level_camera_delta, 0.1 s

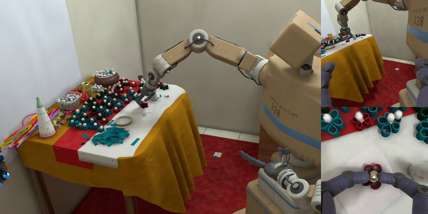R -156 844 1583, -36 85 39, 73 0 68, 11, tips 0 -15 130, 0 12 130. L 298 738 957, -23 7 97, 97 13 22, 126, tips 0 75 146, 0 -74 147. Camera 869, -4 49 87, 100 8 0

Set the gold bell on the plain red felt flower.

R500507500500500501489t500502499i500497498 L500500500500500500500
